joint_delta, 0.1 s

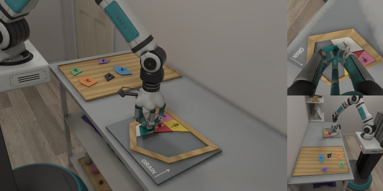R joints 51 36 102 1 42 -48, 399 -417 69, 0 1 -100, 100 -7 0, 6, tips 0 -10 146, 10 -3 147, 7 9 147, -7 9 146, -10 -3 147. Torso joints 668. Base. Camera -70 -1023 641, 51 70 -51, 83 -56 6

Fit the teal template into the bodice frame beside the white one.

R522513494491490489510t500520486i471510477m482475477r517476478l529509477 B500500500
